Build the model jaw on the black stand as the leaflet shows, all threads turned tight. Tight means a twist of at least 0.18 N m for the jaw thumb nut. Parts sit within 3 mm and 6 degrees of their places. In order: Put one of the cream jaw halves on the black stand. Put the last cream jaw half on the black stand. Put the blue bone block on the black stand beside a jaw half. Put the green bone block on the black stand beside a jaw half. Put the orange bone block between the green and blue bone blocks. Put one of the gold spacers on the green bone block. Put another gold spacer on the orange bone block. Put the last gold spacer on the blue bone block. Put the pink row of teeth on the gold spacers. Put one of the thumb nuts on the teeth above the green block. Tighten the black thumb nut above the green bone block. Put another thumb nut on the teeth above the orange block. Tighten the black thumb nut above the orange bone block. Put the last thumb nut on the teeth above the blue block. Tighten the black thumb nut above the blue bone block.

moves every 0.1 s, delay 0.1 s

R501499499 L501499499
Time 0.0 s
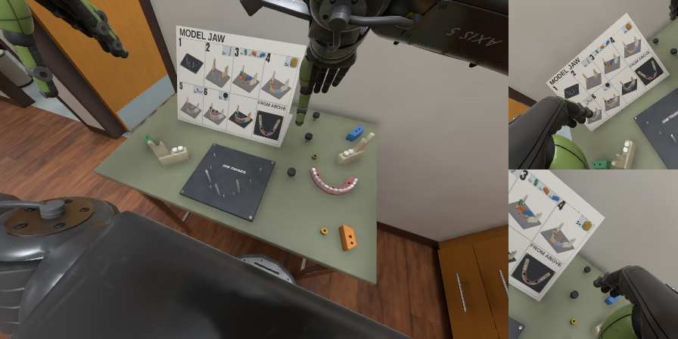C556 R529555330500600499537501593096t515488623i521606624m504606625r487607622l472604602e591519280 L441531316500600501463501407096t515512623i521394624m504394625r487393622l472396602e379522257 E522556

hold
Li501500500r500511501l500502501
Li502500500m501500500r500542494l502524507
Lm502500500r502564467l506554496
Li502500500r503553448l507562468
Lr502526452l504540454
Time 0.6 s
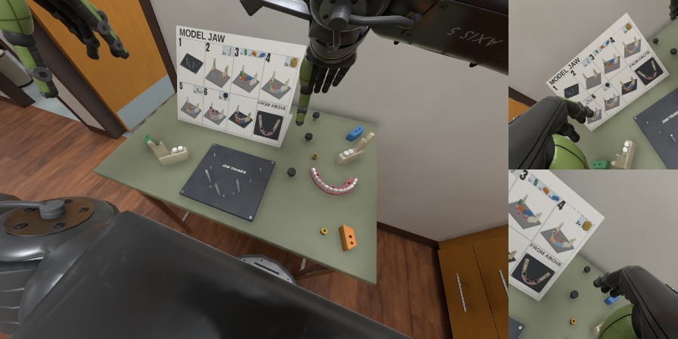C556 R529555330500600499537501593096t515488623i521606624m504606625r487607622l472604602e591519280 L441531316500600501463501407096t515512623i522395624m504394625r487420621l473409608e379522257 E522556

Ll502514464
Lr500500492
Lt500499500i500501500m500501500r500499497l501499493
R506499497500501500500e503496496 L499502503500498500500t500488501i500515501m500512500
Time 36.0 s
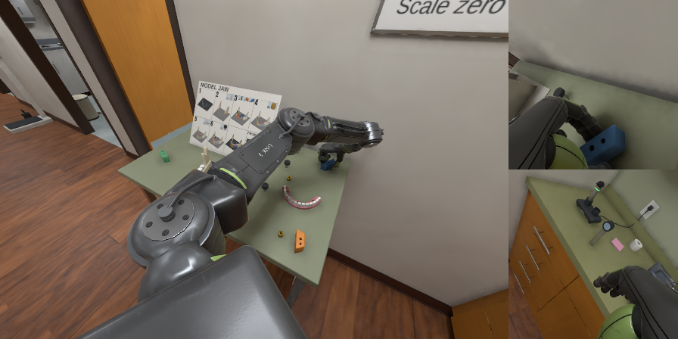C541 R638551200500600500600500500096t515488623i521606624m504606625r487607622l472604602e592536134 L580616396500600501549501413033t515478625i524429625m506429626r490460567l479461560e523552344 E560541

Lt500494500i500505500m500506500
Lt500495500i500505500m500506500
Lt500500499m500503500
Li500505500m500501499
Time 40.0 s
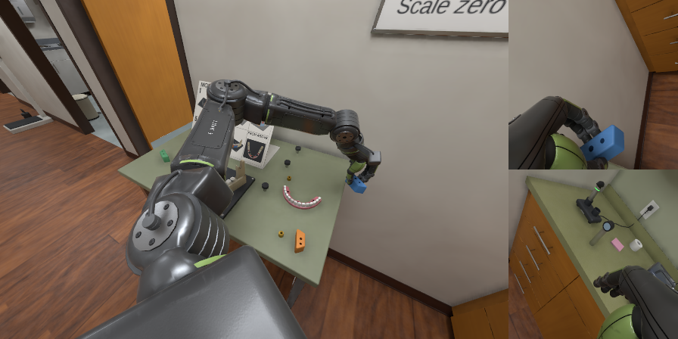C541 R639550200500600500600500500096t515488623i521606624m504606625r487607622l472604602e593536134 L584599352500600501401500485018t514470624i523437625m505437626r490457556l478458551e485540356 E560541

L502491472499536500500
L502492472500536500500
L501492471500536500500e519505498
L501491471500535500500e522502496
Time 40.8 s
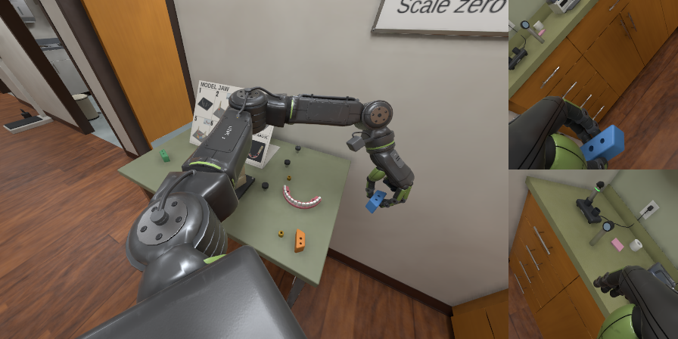C541 R639550200500600500600500500096t515488623i521606624m504606625r487607622l472604602e593536135 L586592327500600500439500580018t514470624i523437625m505437626r490457556l478458551e500544354 E560541

L502492472499535499500
L502492471499536499500e536500483
L501492472500535500500e536496480
L501492474500532500500e534497479
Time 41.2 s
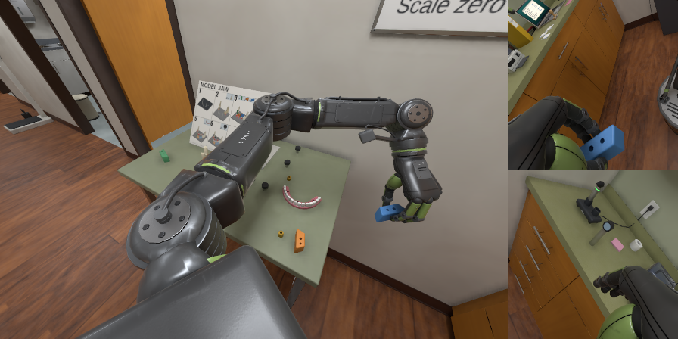C541 R638550200500600500600500500096t515488623i521606624m504606625r487607622l472604602e593536135 L587589315500600500489500599018t514470624i523437625m505437626r490457556l478458551e514545349 E560541

L500493478500528500500e530498480
L500495484500521500500
L499496490500513500500
L498498496500506500500
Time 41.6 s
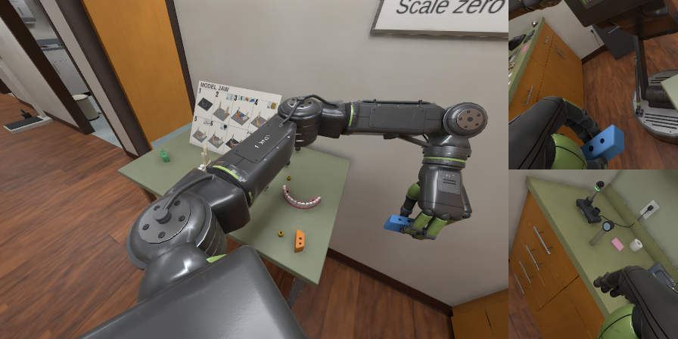C541 R638551200500600500600500500096t515488623i521606624m504606625r487607622l472604602e592536135 L587586305500600500530500595018t514470624i523437625m505437626r490457556l478458551e526544341 E560541

hold
hold
hold
L499499500
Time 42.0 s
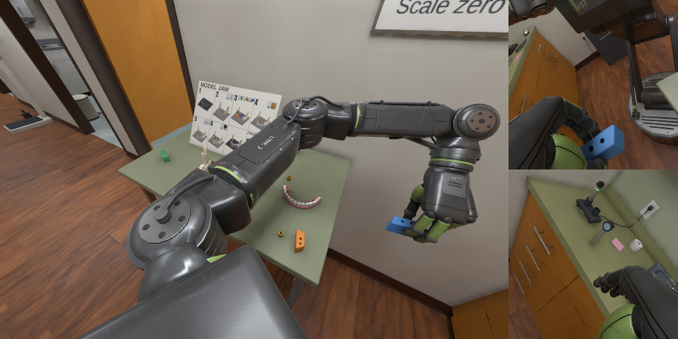C541 R638550200500600500600500500096t515488623i521606624m504606625r487607622l472604602e592536135 L587586304499600500535500593018t514470624i523437625m505437626r490457556l478458551e528544340 E560541

hold
B500501503
B498503511
B496507522
B495511533
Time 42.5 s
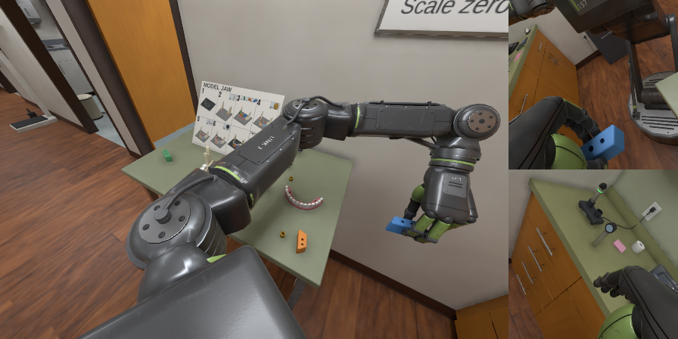C541 R638551200500600500600500500096t515488623i521606624m504606625r487607622l472604602e591536134 L587586304499600501535500594018t514470624i523437625m505437626r490457556l478458551e529544340 E560541

B494514544
B492517554
B490519562
B488521569
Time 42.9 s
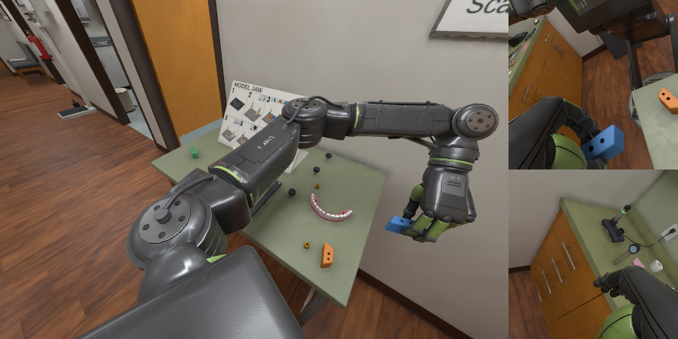C541 R638550200500600500600500500096t515488623i521606624m504606625r487607622l472604602e592536135 L587586304499600500535500594018t514470624i523437625m505437626r490457556l478458551e527544340 E560541

B488522573
B487523577
B487523578
B487524577
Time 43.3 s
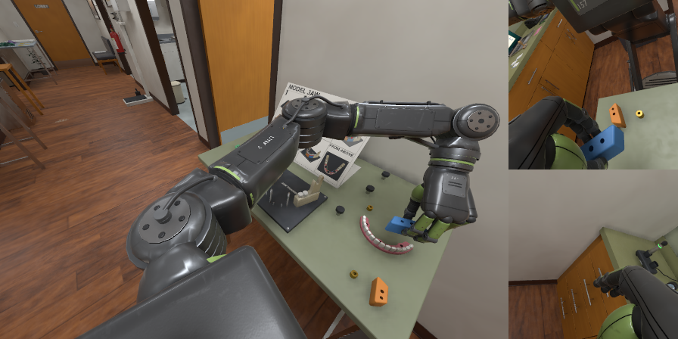C541 R638550200500600500600500500096t515488623i521606624m504606625r487607622l472604602e592536135 L587586304499600500535500594018t514470624i523437625m505437626r490457556l478458551e528544340 E560541

B488523575
B488522572
B489520566
B490518559
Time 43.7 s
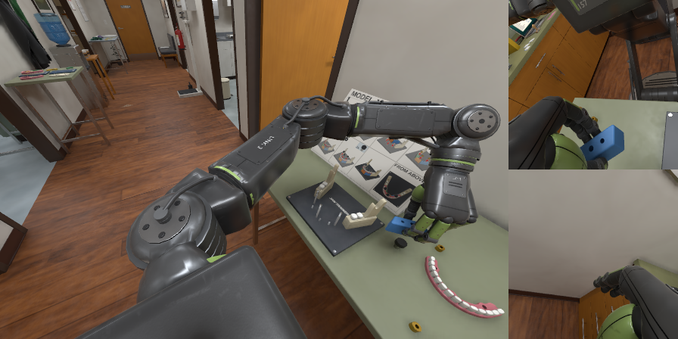C541 R638550200500600500600500500096t515488623i521606624m504606625r487607622l472604602e592536134 L587586304500600500535500594018t514470624i523437625m505437626r490457556l478458551e528544339 E560541

B492515549
B494512539
B496509529
B498505518
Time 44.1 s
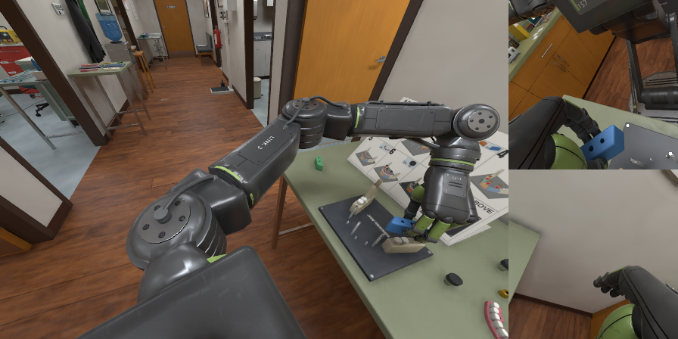C541 R638550200500600499600500500096t515488623i521606624m504606625r487607622l472604602e593536134 L588586304500600500535500594018t514470624i523437625m505437626r490457556l478458551e529544339 E560541

B499502507
hold
hold
hold
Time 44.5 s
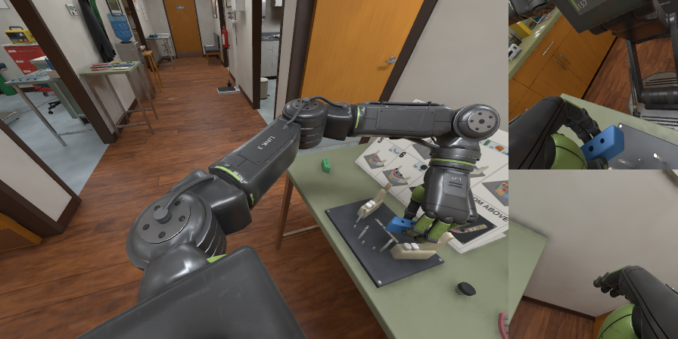C541 R639551200500600500600500500096t515488623i521606624m504606625r487607622l472604602e592536135 L588586304499600500535500594018t514470624i523437625m505437626r490457556l478458551e528544340 E560541

hold
hold
E491500
E469501
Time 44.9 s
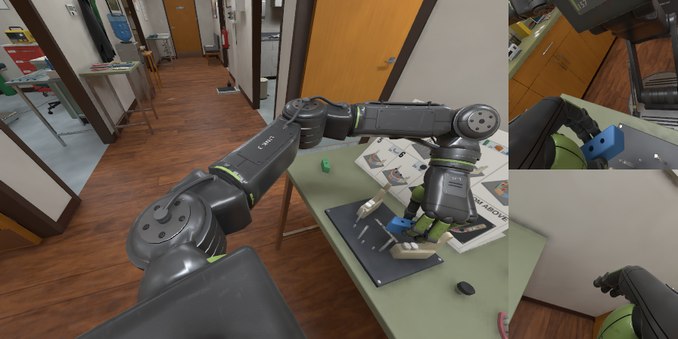C541 R638550200500600500600500500096t515488623i521606624m504606625r487607622l472604602e593536135 L587586304499600500535500594018t514470624i523437625m505437626r490457556l478458551e528544340 E560541

E437503
E404505
E377506
E361507
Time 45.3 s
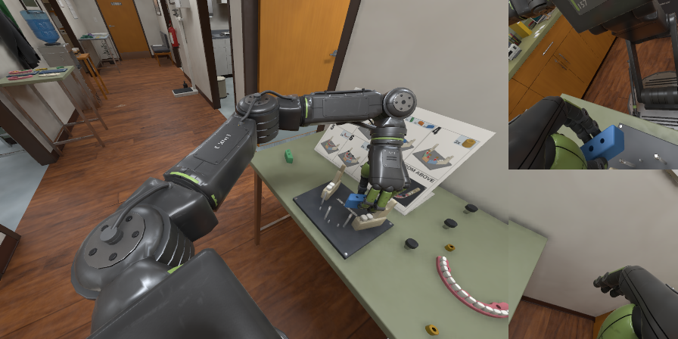C542 R641550230500600500598500521096t515488623i521606624m504606625r487607622l472604602e610536156 L569586321499600500514500599018t514470624i523437625m505437626r490457556l478458551e504544343 E548542

E357507
E367506
E389505
Lt501476491i499513495m501514494 E420504
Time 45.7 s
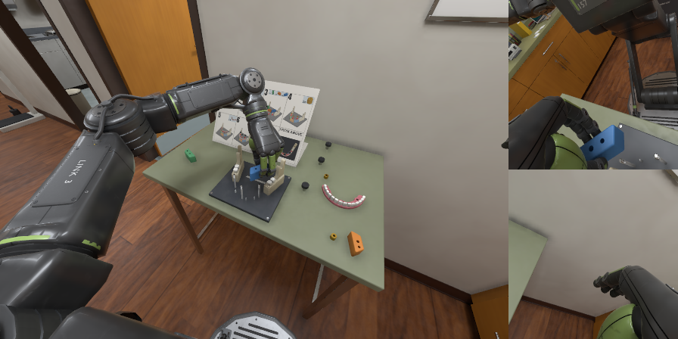C544 R617550309500600500569500573096t515488623i521606624m504606625r487607622l472604602e632535231 L506585343499600500456500590018t514470624i523437625m505437626r490457556l478458551e439543324 E513543

hold
hold
hold
Lt503475491i498511496m498513494
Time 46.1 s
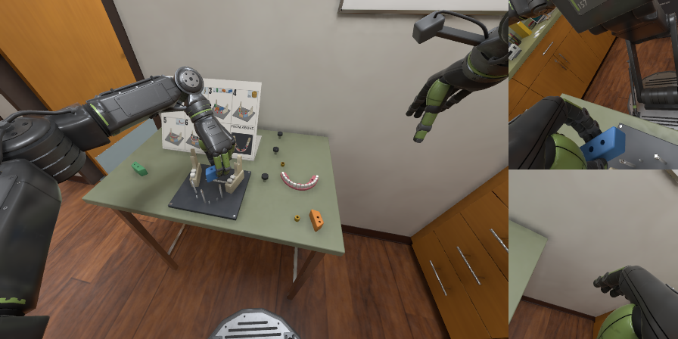C544 R591549337500600500547500589096t515488623i521606624m504606625r487607622l472604602e627535266 L475585340499600500433500575018t513471624i524438624m508437626r490457556l478458551e416543304 E498544

hold
hold
hold
L497507500
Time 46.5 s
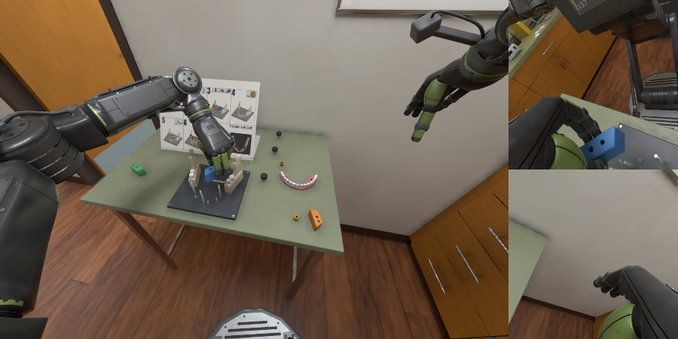C544 R590549337500600500546500589096t515488623i521606624m504606625r487607622l472604602e627535267 L474585340499600500433500574018t514471624i523438624m506437626r490457556l478458551e415543304 E497544

L496514501501501499500
L496517501
L497514500
L498508499
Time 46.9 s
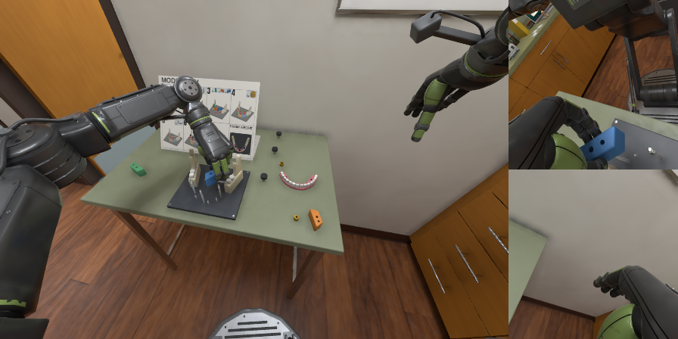C544 R590549338500600500546500589096t515488623i521606624m504606625r487607622l472604602e627535267 L473591341500600500434500575018t514471624i523438624m506437626r490457556l478458551e415546304 E497544

hold
L499499498
Lt504474491i498511497
L499499499500499500500
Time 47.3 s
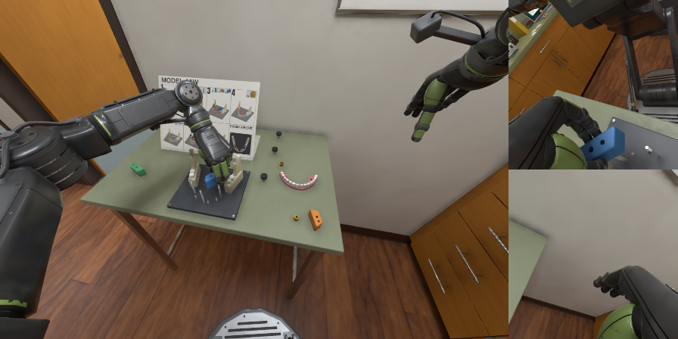C544 R590549337500600500546500589096t515488623i521606624m504606625r487607622l472604602e627535267 L473592341500600500434500575018t514471624i523438624m506437626r490457556l478458551e414547304 E497544

L499500497501496500500
L499501496501493500500
L499502496501494500500
L499503498
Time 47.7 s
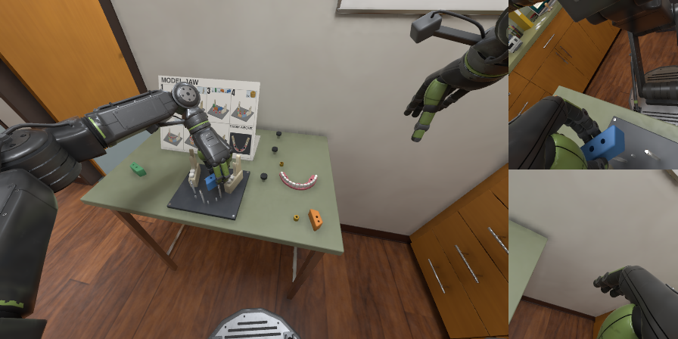C544 R590549337500600500546500589096t515488623i521606624m504606625r487607622l472604602e627535267 L473593340500600501429499570018t515470624i523437625m506437625r490457556l478458551e412547303 E497544

L499504499
L499505499
L499505499
L499505499
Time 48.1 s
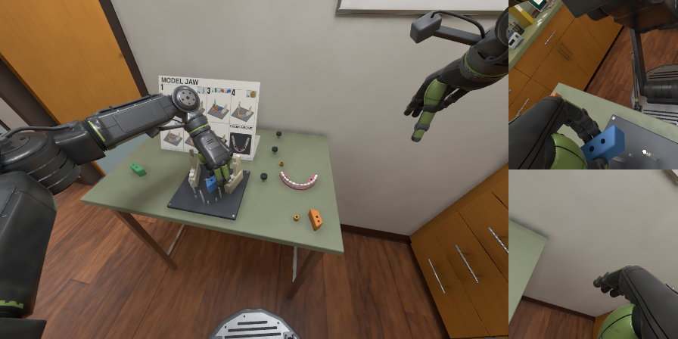C544 R590549338500600500546500589096t515488623i521606624m504606625r487607622l472604602e627535267 L473595340500600502428499569018t515470624i523437625m506437625r490457556l478458551e411548302 E497544

L499504499e501498500
L499504498e501500501
L500504499e501501500
L499504499e501503501
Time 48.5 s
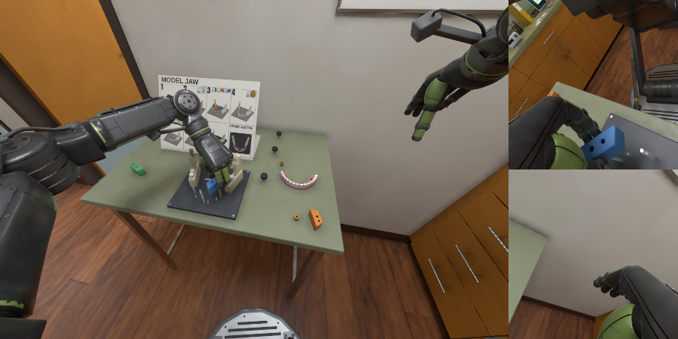C544 R590549337500600500546500589096t515488623i521606624m504606625r487607622l472604602e627535267 L473598340500600502428499570018t515470624i523437625m506437625r490457556l478458551e411549302 E497544

L499505499e501505501
L499503499e501503501
L499506498e501504501
L499505499e501501500
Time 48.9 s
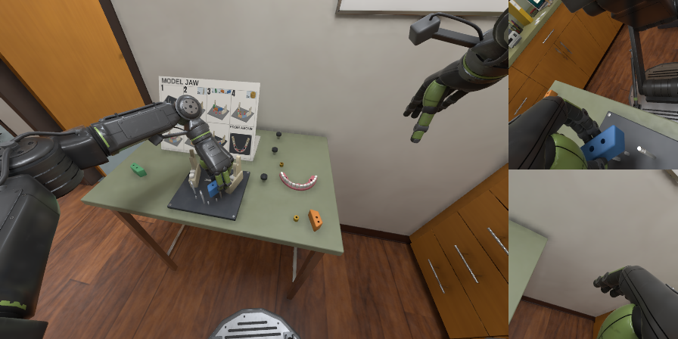C544 R590550337500600500546500589096t515488623i521606624m504606625r487607622l472604602e627535267 L473601340500600502428499570018t515470624i523437625m506437625r490457556l478458551e411551302 E497544

L499504499e502502502
L499504498e501505501
L499503499e501503501
L499507499e502504501
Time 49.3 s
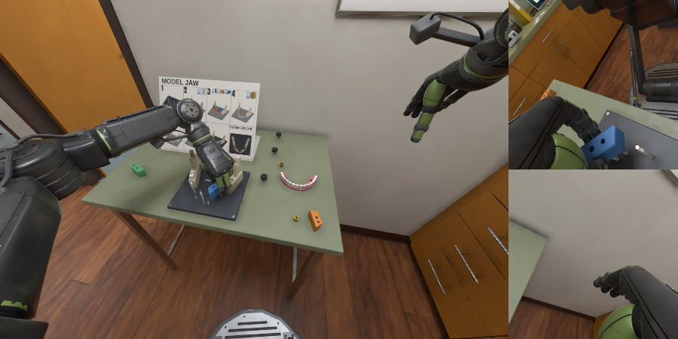C544 R590550337500600500546500589096t515488623i521606624m504606625r487607622l472604602e627535267 L473603340500600502428499570018t515471624i523437625m506437625r490457556l478458551e411552302 E497544

L499504499e502503501
L499504498e501502500
L499505498
L499504499
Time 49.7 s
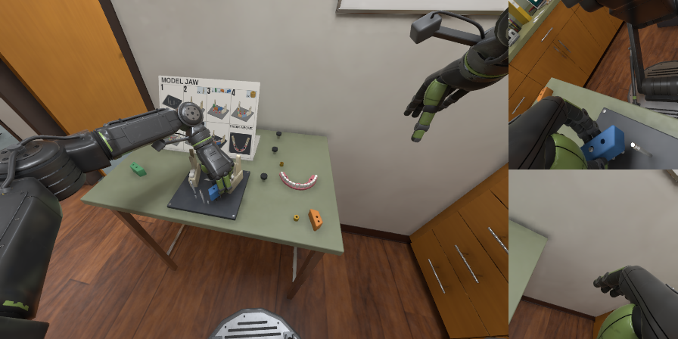C544 R590549337500600500546500589096t515488623i521606624m504606625r487607622l472604602e627535267 L473605340500600502428499570018t515471624i523437625m506437625r490457556l478458551e411553302 E497544

L499505499
L499505499
L499504499
L499504499
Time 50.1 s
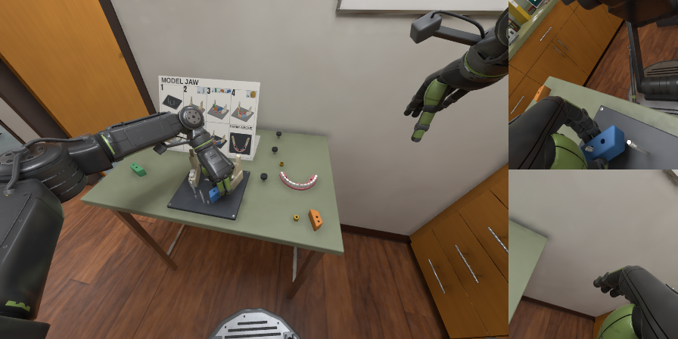C544 R590549337500600500546500589096t515488623i521606624m504606625r487607622l472604602e627535267 L473608340500600502428499570018t515470624i523437625m506437625r490457556l478458551e411554302 E497544

L499504499
L499505499
L499505499
L499505498
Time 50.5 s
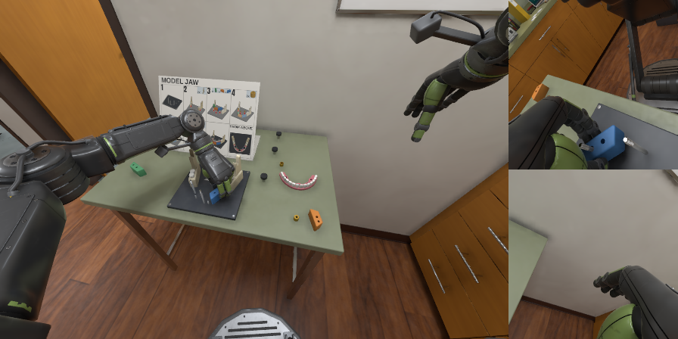C544 R590549337500600500546500589096t515488623i521606624m504606625r487607622l472604602e627535267 L473610340500600502428499570018t515470624i523437625m506437625r490457556l478458551e411555302 E497544

L499504499
L499504499
L499504499
L499504499
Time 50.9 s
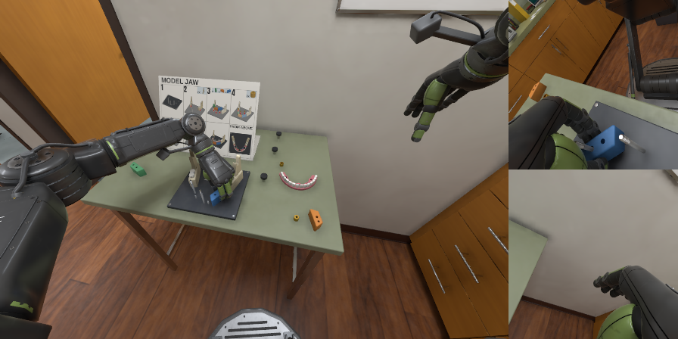C544 R590549337500600500546500589096t515488623i521606624m504606625r487607622l472604602e627535267 L473612340500600502428499570018t515470624i523437625m506437625r490457556l478458551e411556302 E497544

hold
L499499499
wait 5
Lt503476491m500512495
Lt501488497i500506498m500506498
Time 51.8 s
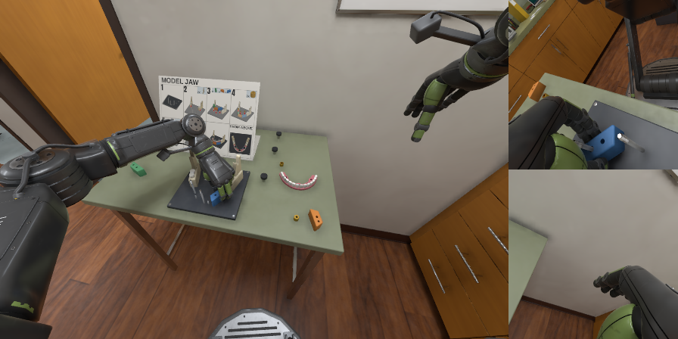C544 R590549338500600500546500589096t515488623i521606624m504606625r487607622l472604602e627535267 L473613340500600502428499570018t515471624i523437625m506437625r490457556l478458551e412557303 E497544

L500499498t500501500i500499500m499500500
Lt500502500i500497500m499498500
L499499499t500504500i499495500m500495500
Lt500506499i500492500m500492499r500502502l500501502
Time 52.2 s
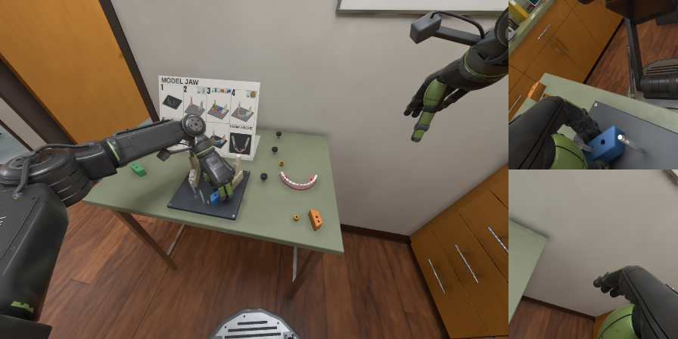C544 R590549338500600500546500589096t515488623i521606624m504606625r487607622l472604602e627535267 L473613340500600502428499570021t515473625i523437625m506437626r490457556l478458551e412557302 E497544

Li501495501r500501504l501502503
Lt500502500i501497500m500496500r500502507l501502505
Ll501501503
Lr500501503
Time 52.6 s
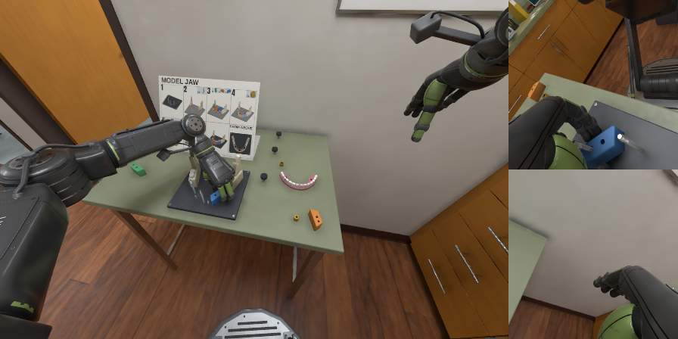C544 R590549338500600500546500589096t515488623i521606624m504606625r487607622l472604602e627535267 L473613340500600502428499570034t514478624i523429626m506429625r490458559l478460554e412557302 E497544

Lr500500502l500500502
L499493499r500500502
L499484499t501501500i500498500m500499500
L497471500500499500500t501503500i500496500m500497500r500500502l500500502
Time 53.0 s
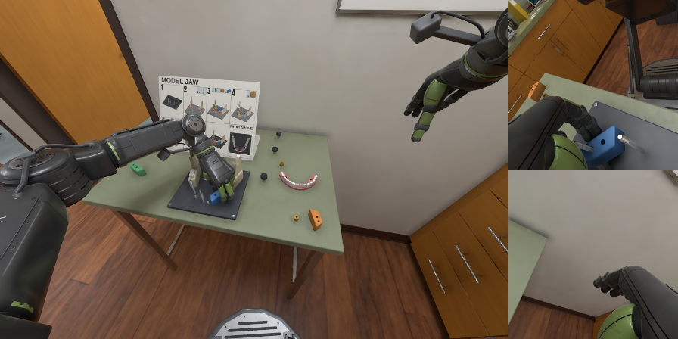C544 R590549338500600500546500589096t515488623i521606624m504606625r487607622l472604602e627535267 L473613340500600502428499570033t514477624i523429625m506429625r490459563l478461557e412557302 E497544

L494458501500497500500
L481457506500489500500e486479492
L461467514499478500500t500501500r500501501l501500501e475483485
L446480520499469500500e468491480
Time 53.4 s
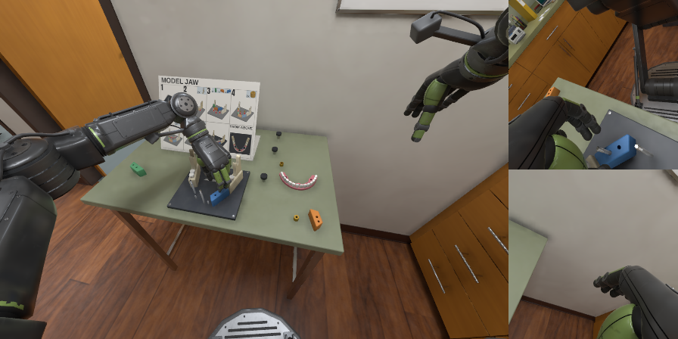C544 R590550337500600500546500589096t515488623i521606624m504606625r487607622l472604602e627535267 L470597341500600502423499564039t515480624i523426625m506426625r490459565l478461559e408550301 E497544

L441492522500466500500e466497475
L441498522500466500500e471499477
L442499522500466500500e475499477
L443498522500466500500
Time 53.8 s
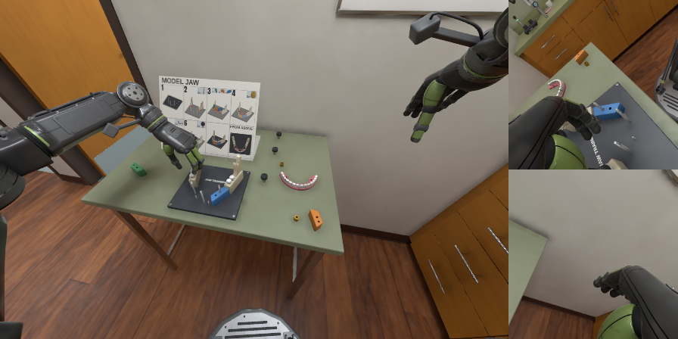C544 R590550338500600500546500589096t515488623i521606624m504606625r487607622l472604602e627535267 L446592351500600501402500520040t515480624i523425625m506426625r490460566l479461559e395547291 E497544

L442499522500466501500
L441499522500466501500
L441499522500466501500
L441500522501465501500e492497491
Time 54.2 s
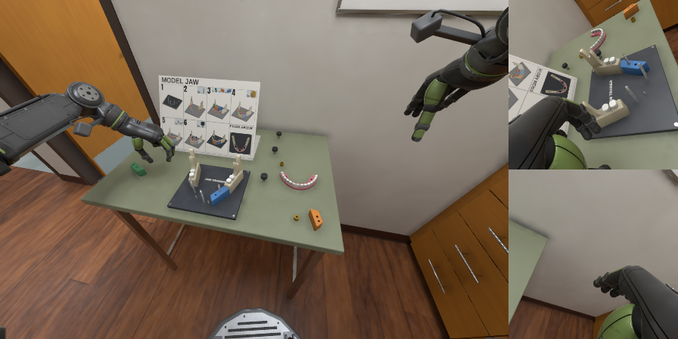C544 R590549338500600500546500589096t515488623i521606624m504606625r487607622l472604602e627535267 L424592360500600500403500476040t515480624i523425625m506426625r490460566l479461559e387547283 E497544

L443500521501466501500e496495496
L449507519501470501500
L461520515501477501500
L476525510500485500500
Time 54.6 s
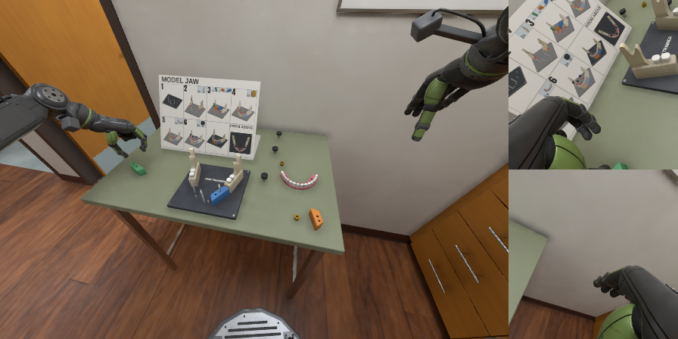C544 R590549338500600500546500589096t515488623i521606624m504606625r487607622l472604602e627535267 L396592370500600500431500428040t515480624i523425625m506426625r490460566l479461559e385546281 E497544

L490523504500494500500
L499514500501499501500
hold
L501499499
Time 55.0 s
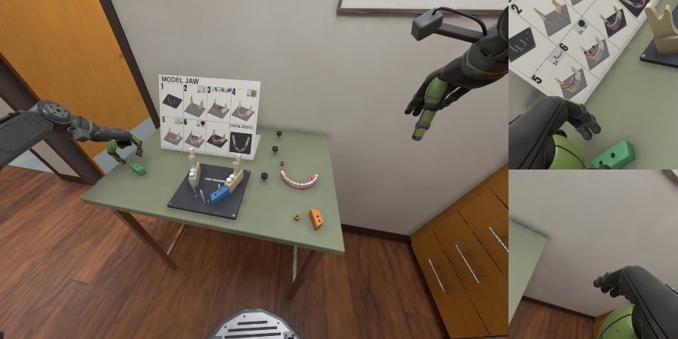C544 R590549338500600500546500589096t515488623i521606624m504606625r487607622l472604602e627535267 L390602373499600500442500419040t515480624i523425625m506426625r490460566l479461559e385551281 E497544

L501499499500500500500
L501499499t500498500m500502500
L501504499t500496499i500501500
L501511498t501488498i500505500m500506499r500499498l500500498
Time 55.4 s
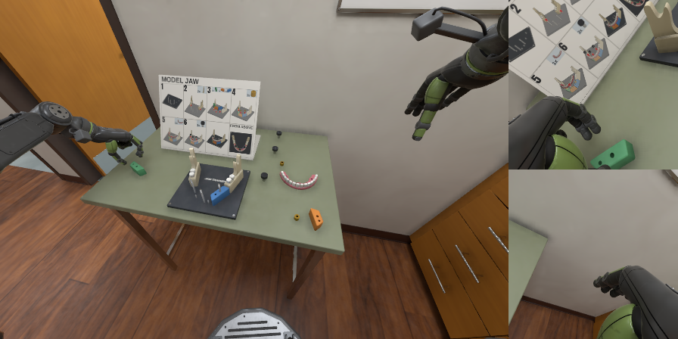C544 R590549338500600500546500589096t515488623i521606624m504606625r487607622l472604602e627535267 L390602373499600500442500419039t515480624i523425625m506426625r490460566l479461559e385551281 E497544

L501518498t500496499i500502500m500502499r500500499l500501500
L500521498t501488498i500506499m500506498r500500498l500500498
L500521498t499505501i500501500m500499500r500500501l500500501
L500518499m500499501
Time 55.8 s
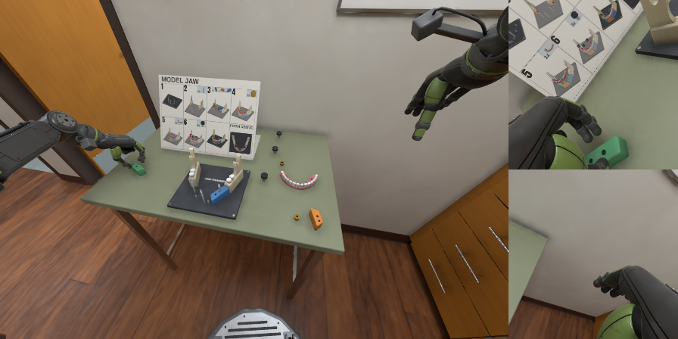C544 R590549338500600500546500589096t515488623i521606624m504606625r487607622l472604602e627535267 L390608373499600500442500419028t516473623i523429625m506430625r490460565l479461559e385554281 E497544

L500511499e503502505
L500504499e502498504
L500500499500500500500e501501501
Lt500499500m500501500e501503501
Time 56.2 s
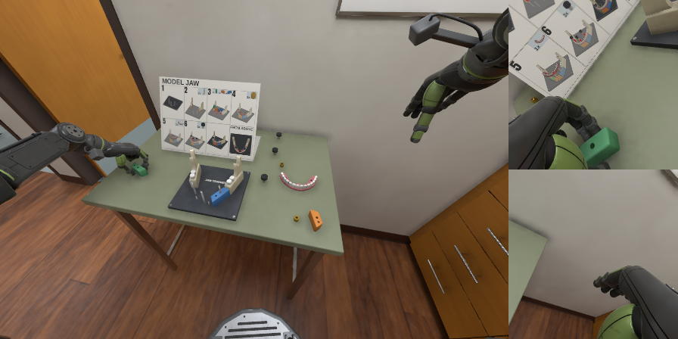C544 R590550338500600500546500589096t515488623i521606624m504606625r487607622l472604602e628535267 L390616373499600501442500419032t515477624i523430625m506429625r490460566l478461559e386557282 E497544

Lt500496500i500504500m500505500
hold
Lt500496500i500504500m500505500
Lt500497500i500504500m500505500
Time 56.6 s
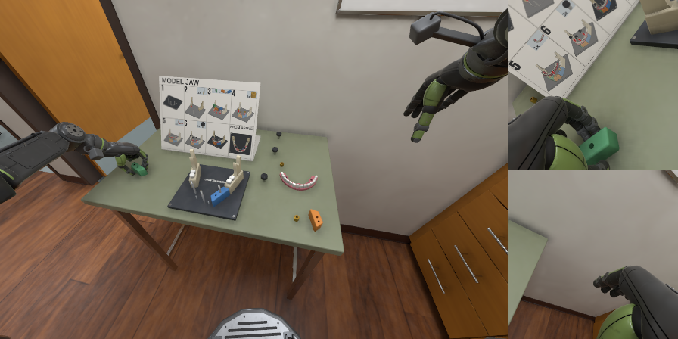C544 R590550338500600500546500589096t515488623i521606624m504606625r487607622l472604602e627535267 L390616373499600500442500419026t515474624i523432625m506433625r490460566l478461559e386557282 E497544

Lt500497500i500504500m500505500
Lt500501500i500504500m500502500
L500498499t500499500i500499500
Lt501489498i500503499m500505498r500500499l501500499
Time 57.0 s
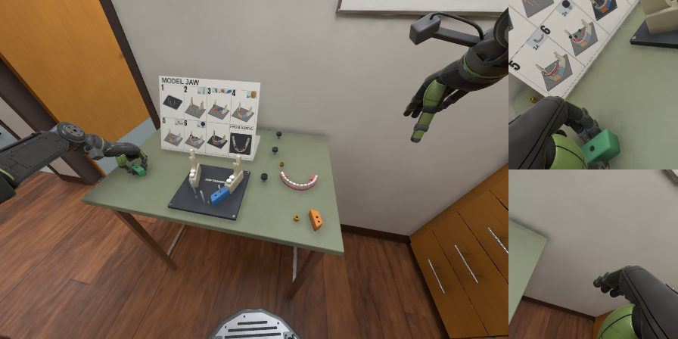C544 R590550338500600500546500589096t515488623i521606624m504606625r487607622l472604602e627535267 L390616373499600500442500419022t515473624i524436625m506437626r490460566l478461559e386557282 E497544

Lt502479494i499507498m500509496r500500497l501500497
Lt503474491i498512496m499512494
Lt502476491m499513494r500500497
Li498514495m499514494r500500497l501500498
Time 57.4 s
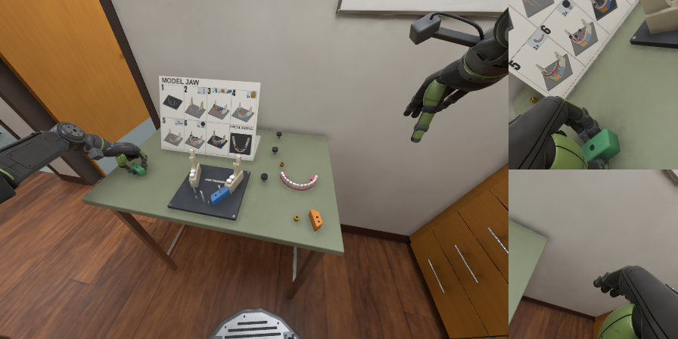C544 R590550338500600500546500589096t515488623i521606624m504606625r487607622l472604602e627535267 L390616373499600500442500419019t515470624i524436625m506437626r490460564l479461558e386557282 E497544

Li499513496l501499498
Lr500500497l501499498
Lt502476491r500500497l500500498
hold
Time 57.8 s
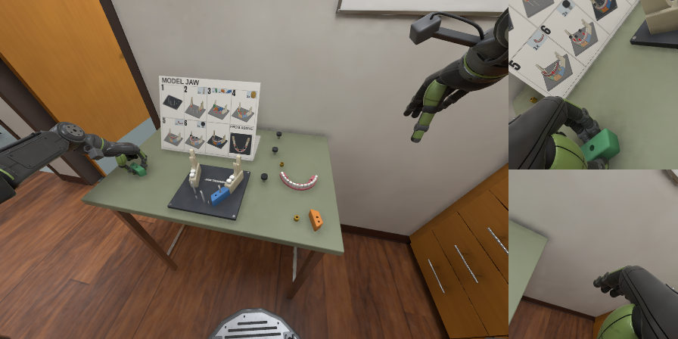C544 R590550338500600500546500589096t515488623i521606624m504606625r487607622l472604602e627535267 L390616373499600500442500419018t515470624i524437625m506438625r490460561l479460555e386557282 E497544

Lr500499497l500500498
L501498499
hold
Lr500499499l500499499
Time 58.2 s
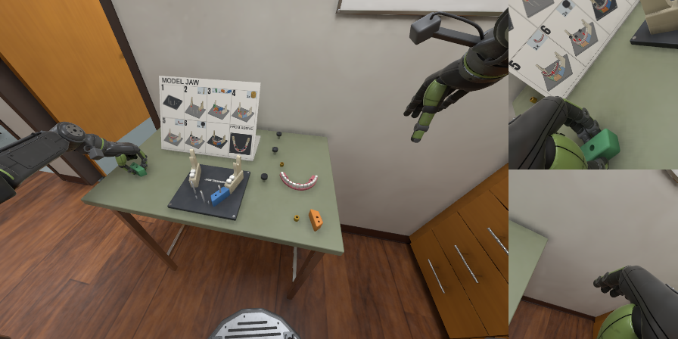C544 R590550338500600500546500589096t515488623i521606624m504606625r487607622l472604602e627535267 L390616373499600500442500419018t515470624i524437625m506438625r490459557l479460552e386557282 E497544

hold
hold
L501490499r499499499l500499499
L501482496500498500500
L501482484500491500500
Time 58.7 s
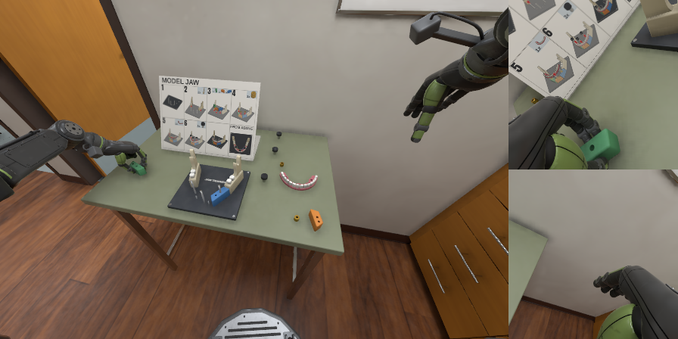C544 R590550338500600500546500589096t515488623i521606624m504606625r487607622l472604602e628535267 L390613373499600500442500419018t515470624i524437625m506438625r490458556l478459551e386557282 E497544

L501488471500483500500
L501490462500478500500
L502490456500475500500
L504491453500473500500
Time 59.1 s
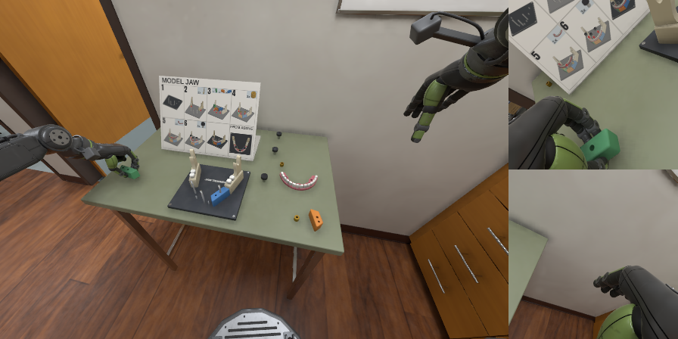C544 R590550337500600500546500589096t515488623i521606624m504606625r487607622l472604602e628535267 L390609360499600500465499406018t515470624i524437625m506438625r490458556l478458551e376551267 E497544

L506491451500471499500
L506490450500469499500
L508490452499467500500
L512490458499466500500
